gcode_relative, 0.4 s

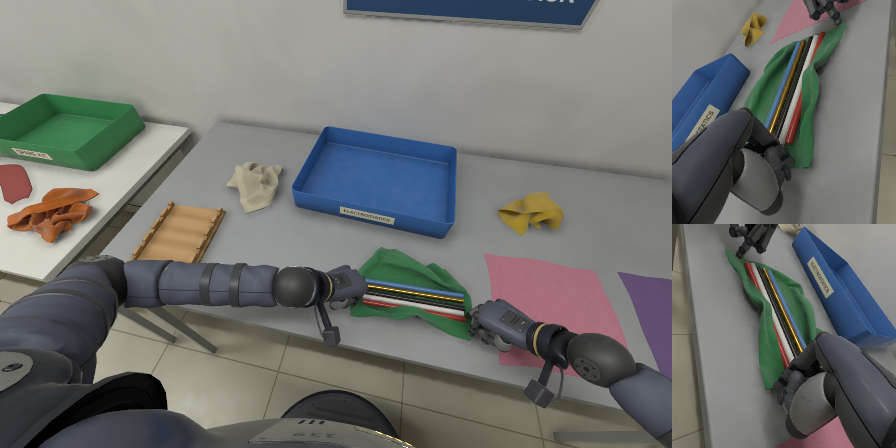R 354 -257 19, 7 6 -100, 70 71 9, 0, tips 21 44 80, 17 47 124, 6 43 74, -10 40 66, -22 39 60. L 377 19 14, 5 -7 -100, -63 77 -8, 0, tips 21 -44 80, 18 -48 125, 6 -43 74, -10 -40 67, -22 -39 60. Base. Head 10 52. Camera 124 13 642, 60 11 -79, 17 -98 0

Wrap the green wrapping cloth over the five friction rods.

T1 G91 G1 X-7.6 Y-1.5 Z-0.5
T2 G91 G1 X-9.5 Y1.1 Z-0.3
